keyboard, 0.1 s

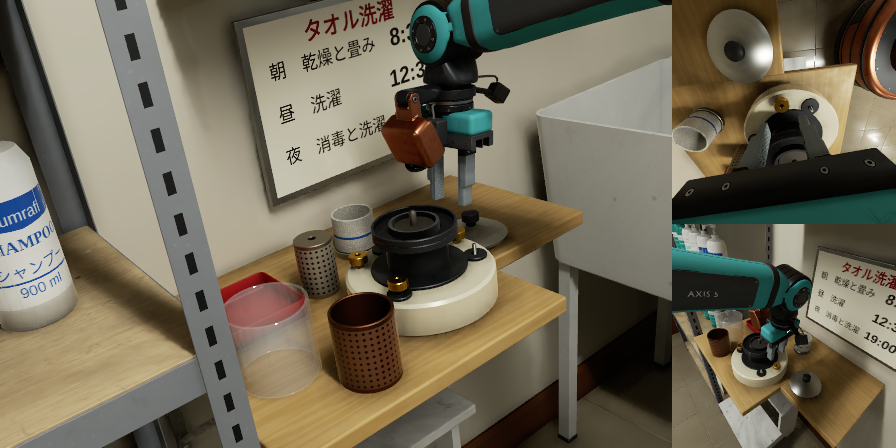R 103 389 937, -9 99 -8, 67 0 -74, 40. Camera 518, -6 40 91, 99 16 0

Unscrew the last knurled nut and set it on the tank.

> a12 r7 s14 i1 e3 l1
